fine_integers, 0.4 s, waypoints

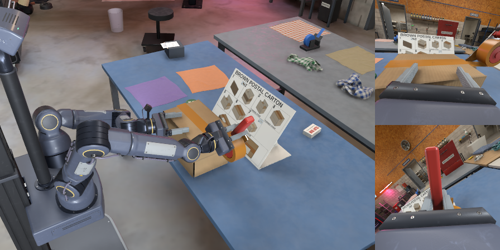R 623 -430 323, 100 0 0, 0 -85 -52, 22. L 542 -151 204, 97 -26 -4, -26 -97 0, 100. Base. Camera -39 -1156 1083, 41 68 -61, 86 -51 1
62331,-42964,32303,-19121,5399,-19165,2179,54243,-15071,20372,21301,-2777,20379,9989,0,0,0

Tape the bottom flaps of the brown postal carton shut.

62420,-42230,33403,-19137,5315,-19181,0,54370,-15126,19350,21667,-2821,20012,9993,-10,-9,2
